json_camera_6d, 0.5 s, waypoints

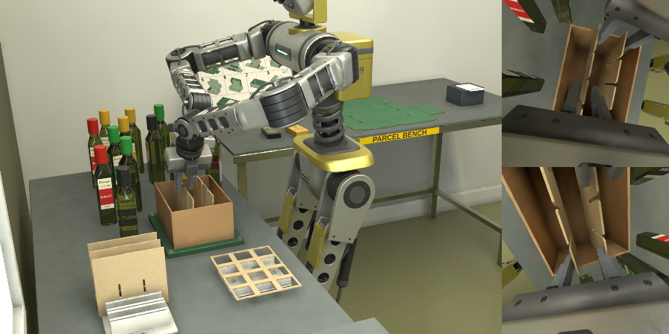R -174 27 1742, -17 94 28, -93 -5 -37, 42. L -172 46 1628, -16 70 69, 94 -10 32, 22. Base. Camera 1522, -3 -94 -35
{"right": {"position": [-0.174, 0.027, 1.742], "rotation": [0.336, 0.324, -0.884, -0.927, -0.051, -0.371], "gripper": 0.042}, "left": {"position": [-0.172, 0.046, 1.628], "rotation": [-0.298, -0.703, 0.645, 0.941, -0.102, 0.323], "gripper": 0.022}, "base": [0.000, 0.000, 0.000]}

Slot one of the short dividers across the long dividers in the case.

{"right": {"position": [-0.174, 0.027, 1.742], "rotation": [0.338, 0.324, -0.884, -0.926, -0.052, -0.374], "gripper": 0.042}, "left": {"position": [-0.211, 0.055, 1.491], "rotation": [-0.696, -0.547, 0.465, 0.678, -0.288, 0.676], "gripper": 0.022}, "base": [0.000, 0.000, 0.000]}
